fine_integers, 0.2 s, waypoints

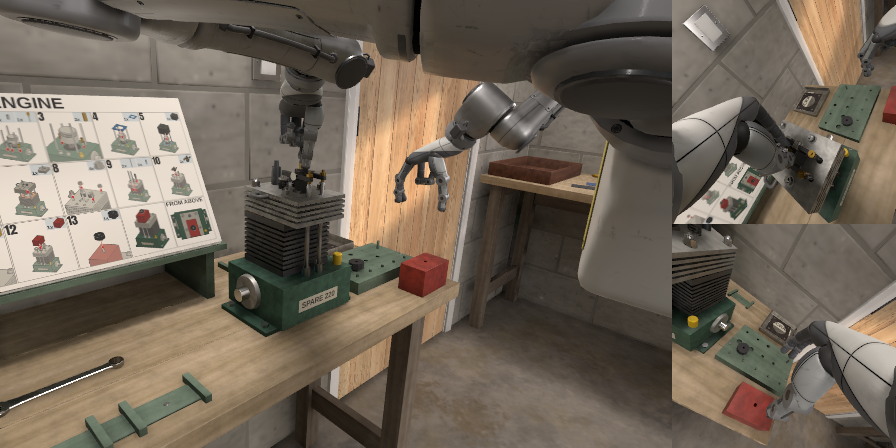R 531 -297 202, 0 1 -100, 100 -1 0, 83, tips 10 1 134, 26 101 136, 7 100 135, -11 44 71. L 613 -26 295, 0 1 -100, -84 54 1, 0, tips 17 -38 134, 17 -63 135, 7 -47 75, -11 -44 67. Base. Camera 42 512 422, 64 -71 -29, -73 -68 6
53094,-29660,20233,-22248,-22130,-57,8325,1046,98,13400,2596,10065,13574,692,10020,13541,-1071,4355,7108,61330,-2617,29491,-15080,27518,161,24,1658,-3832,13368,1708,-6269,13512,719,-4683,7533,-1063,-4358,6740,0,0,0

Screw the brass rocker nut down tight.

53125,-29699,20241,-22252,-22132,-45,8282,1091,189,13404,2593,10012,13568,690,10020,13541,-1075,4458,6965,61476,-2480,29491,-3118,31222,79,21,1720,-4778,13068,1823,-5305,13176,719,-4681,7245,-1061,-4460,6233,8,-16,-8
